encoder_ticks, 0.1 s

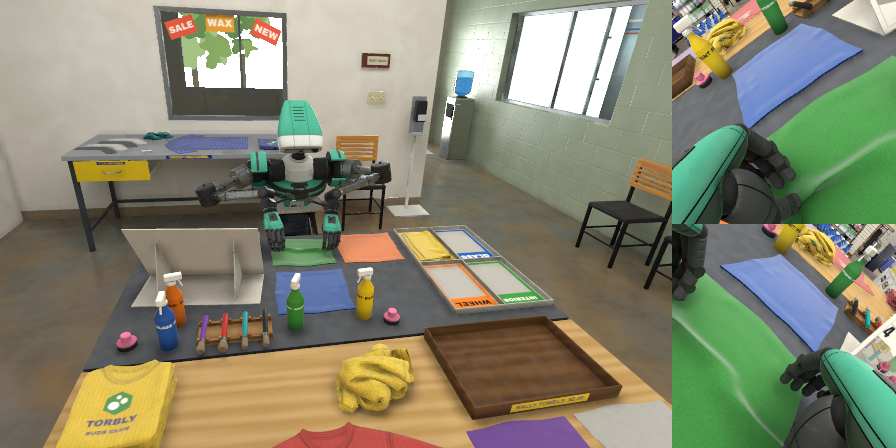R joints 86 55 -65 115 55 -75 51, 578 -153 42, 3 5 -100, 99 13 3, 72, tips 15 4 124, 21 90 126, 4 90 126, -12 91 122, -27 89 109. L joints 118 36 -103 102 66 -59 71, 608 39 31, 0 -12 -99, -99 11 -1, 12, tips 15 -34 124, 21 -61 125, 4 -60 125, -13 -61 121, -27 -63 109. Torso joints 134. Base. Camera 2059 -289 806, -88 23 -41, 23 97 4
3027,2671,1311,3358,2676,1192,2626,72,15,4,124,21,90,126,4,90,126,-12,91,122,-27,89,109,3390,2456,872,3204,2794,1377,2859,12,15,-34,124,21,-61,125,4,-60,125,-13,-61,121,-27,-63,109,134,0,0,2048

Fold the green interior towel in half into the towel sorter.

3023,2674,1313,3361,2672,1200,2630,71,15,3,124,21,90,126,4,90,126,-12,91,122,-28,92,108,3392,2458,874,3205,2800,1377,2851,22,15,-27,124,21,-67,125,4,-66,125,-13,-67,121,-27,-69,109,134,0,0,2048
